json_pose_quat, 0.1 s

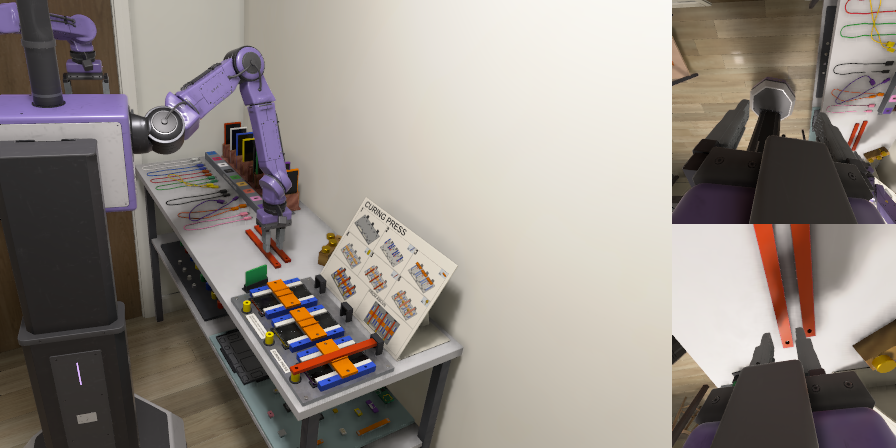R 105 -543 44, 0 0 -100, 21 -98 0, 33. L 515 -46 374, 0 0 -100, 0 -100 0, 94. Base. Camera -1299 -196 923, 82 -32 -48, -32 -94 9
{"right": {"position": [0.105, -0.543, 0.044], "rotation": [0.002, -0.994, -0.105, 0.002], "gripper": 0.033}, "left": {"position": [0.515, -0.046, 0.374], "rotation": [0.000, 1.000, 0.000, 0.000], "gripper": 0.094}, "base": [0.000, 0.000, 0.000]}

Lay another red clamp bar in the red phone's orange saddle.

{"right": {"position": [0.105, -0.543, 0.040], "rotation": [-0.001, -0.994, -0.105, -0.001]}}
